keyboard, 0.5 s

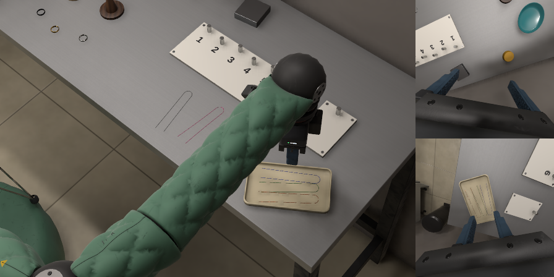R 90 1105 689, 0 100 1, 18 -1 98, 40. L -77 1048 1225, 0 100 0, -25 0 97, 110. Camera 2054, -5 84 54, 100 6 0

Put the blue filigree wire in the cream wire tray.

esc
